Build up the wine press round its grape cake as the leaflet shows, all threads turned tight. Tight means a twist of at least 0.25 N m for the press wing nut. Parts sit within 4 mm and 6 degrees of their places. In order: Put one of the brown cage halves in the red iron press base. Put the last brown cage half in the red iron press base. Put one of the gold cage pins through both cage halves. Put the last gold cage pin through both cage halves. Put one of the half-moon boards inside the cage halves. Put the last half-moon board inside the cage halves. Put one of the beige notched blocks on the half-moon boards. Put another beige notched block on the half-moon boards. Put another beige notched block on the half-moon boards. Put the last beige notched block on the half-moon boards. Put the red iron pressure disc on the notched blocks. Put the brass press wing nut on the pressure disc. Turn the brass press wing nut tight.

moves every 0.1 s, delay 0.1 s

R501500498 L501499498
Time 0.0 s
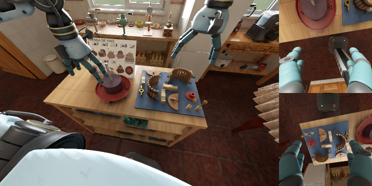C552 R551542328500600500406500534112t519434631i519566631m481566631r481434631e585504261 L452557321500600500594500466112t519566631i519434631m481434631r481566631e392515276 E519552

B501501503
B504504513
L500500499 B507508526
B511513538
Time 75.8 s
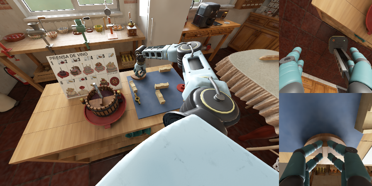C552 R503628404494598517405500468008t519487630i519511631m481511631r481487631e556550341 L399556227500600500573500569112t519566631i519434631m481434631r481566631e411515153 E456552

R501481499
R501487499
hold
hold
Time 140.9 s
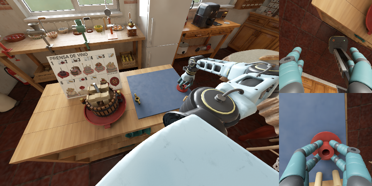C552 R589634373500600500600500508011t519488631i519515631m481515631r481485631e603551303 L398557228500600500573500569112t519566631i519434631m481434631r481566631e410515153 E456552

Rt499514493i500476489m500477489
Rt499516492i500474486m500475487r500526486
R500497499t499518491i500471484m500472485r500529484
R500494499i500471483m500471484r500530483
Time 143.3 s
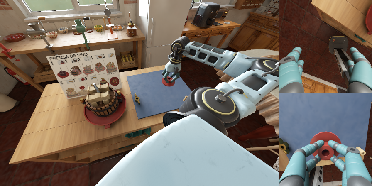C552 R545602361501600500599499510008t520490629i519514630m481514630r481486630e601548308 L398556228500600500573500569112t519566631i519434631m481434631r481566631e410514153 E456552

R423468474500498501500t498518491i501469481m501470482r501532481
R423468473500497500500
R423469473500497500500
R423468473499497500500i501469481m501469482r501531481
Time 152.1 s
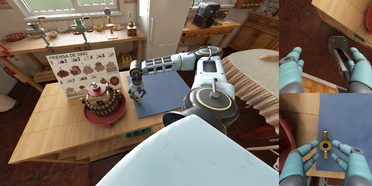C552 R498625344500600500593500538030t518477631i519523631m481523631r481476631e573552336 L399556227500600500573500569112t519566631i519434631m481434631r481566631e411514153 E456552

hold
R500499499
R499499499
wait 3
R502507498499499500500e498497501
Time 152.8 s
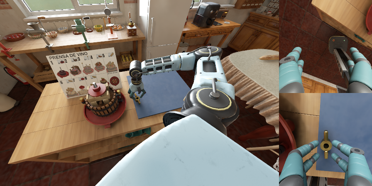C552 R498625344500600500593500538030t518477631i519523631m481523631r481476631e572552336 L399556227500600500573500569112t519566631i519434631m481434631r481566631e411514153 E456552

R503515498t500505500i500496501m500496501r500504501e497500501
R503521498
R502522498500499500500t500505500i500496500m500496500r500505500
R501516499t500505500i500494500m500494500r500506500
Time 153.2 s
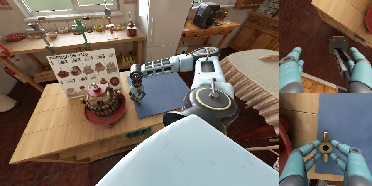C552 R499631344500600499592500539023t518481631i519520631m481520631r481479632e572553336 L399557227500600500573500569112t519566631i519434631m481434631r481566631e411515153 E456552

R501509499t500505500i500494500m500494500r500506500
Rt500501500i500495500m500495500r500506500
Rt500502499i500498499m500498499r500502499
Rt500510496i500486494m500486494r500514494
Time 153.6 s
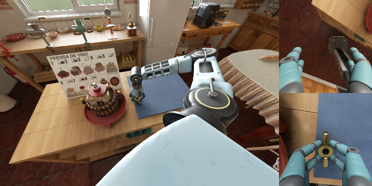C552 R499635344500600500592500539016t518484631i519516632m481516632r481484632e571555336 L399557227500600500573500569112t519566631i519434631m481434631r481566631e411515153 E456552

Rt500518491i500474486m500474486r500526486
Rt500523488i500467480m500467480r500533480
Ri500469482
R501497499t499519491i500471483r500530482
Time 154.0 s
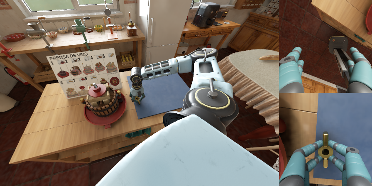C552 R499635344500600500592500539007t519489629i519512629m481512630r481489630e571555336 L399557227500600500573500569112t519566631i519434631m481434631r481566631e411515153 E456552

R501494499
R500488500
R500482500
R500480500
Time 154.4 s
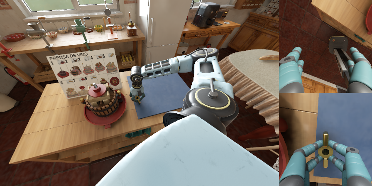C552 R499633344500600500592500539007t519489629i519512630m481512630r481489630e571554336 L399557227500600500573500569112t519566631i519434631m481434631r481566631e411515153 E456552

R501481499
R500487499
R501493499
hold
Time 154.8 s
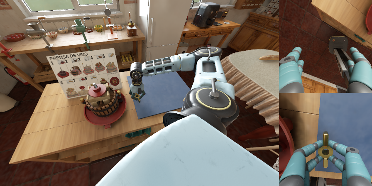C552 R499627344500600500592500539007t519489629i519512630m481512630r481489630e572553336 L399557227500600500573500569112t519566631i519434631m481434631r481566631e411515153 E456552

hold
R499490499500499500500
R497480498500496500500
R490464497500487500500
R481451496500476500500
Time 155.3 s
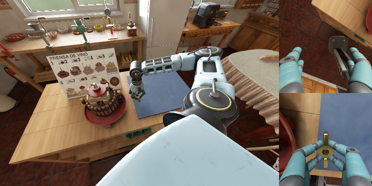C552 R498624344500600500591500542007t519489629i519512630m481512630r481489630e572552336 L399557227500600500573500569112t519566631i519434631m481434631r481566631e411515153 E456552

R471440492500462500500
R463433489500450500500e465484514 Le500499502
R459430485500443500500e459479514
R457430482500440499500
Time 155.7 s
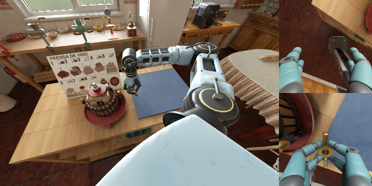C552 R488604342500600500563500577007t519489629i519512630m481512630r481489630e563547340 L399557227500600500573500569112t519566631i519434631m481434631r481566631e411515153 E456552

R456431479500440500500
R454434477500441500500
R449438476499442500500
R445445476499443500500
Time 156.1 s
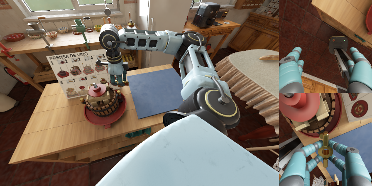C552 R473581335500600500498500600007t519489629i519512630m481512630r481489630e545539343 L399556227500600500573500569112t519566631i519434631m481434631r481566631e411515153 E456552

R441461479499446500500e434475490
R442477483500453501500e442478486
R455495489500466501500e458487488
R471506495501479502500e473496492
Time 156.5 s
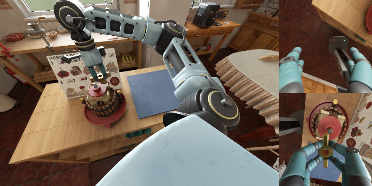C552 R453568329502600499441502580007t519489629i519512630m481512630r481489630e524532339 L399556227500600500573500569112t519566631i519434631m481434631r481566631e411515153 E456552

R487509499
hold
R501502501500499501500
hold
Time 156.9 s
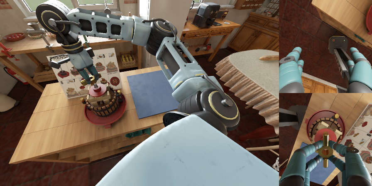C552 R447571328501600500431501572007t519489629i519512630m481512630r481489630e521532338 L399556227500600500573500569112t519566631i519434631m481434631r481566631e411515153 E456552

hold
hold
hold
hold
